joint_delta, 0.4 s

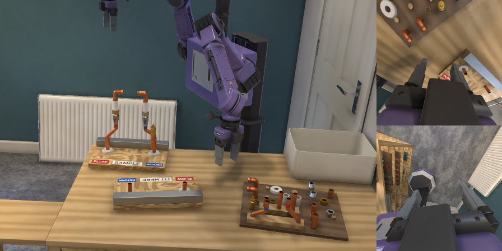R joints 163 -16 -48 88 60 -112 -7, 420 -409 423, 0 0 -100, 0 -100 0, 94. L joints 141 -3 -59 116 62 -62 33, 324 534 151, 1 0 -100, 99 16 1, 58. Torso joints 691. Base. Camera 1100 1671 878, -44 -80 -41, -89 46 4

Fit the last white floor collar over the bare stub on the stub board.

R500500500499500499501500 L502640384564518594412500
